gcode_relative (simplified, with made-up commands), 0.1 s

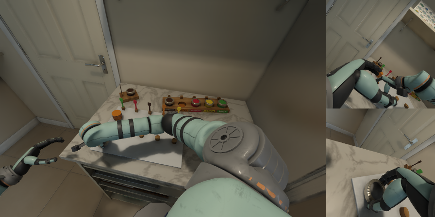R 522 -145 28, 0 0 -100, 90 -44 0, 52, tips 13 7 104, 17 72 105, 3 71 105. L 511 2 148, -50 -87 -3, -87 50 0, 69, tips 13 1 104, 17 -80 105, 3 -80 106. Base. Head -48 41. Camera 74 -63 588, 48 -56 -68, -74 -67 4

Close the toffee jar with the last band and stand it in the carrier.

T1 G91 G1 X2.7 Y-3.0 Z21.6 A-0.1 B0.0 C6.3 S37.3
T2 G91 G1 X0.2 Y0.4 Z-0.1 A0.0 B0.0 C0.0 S68.5
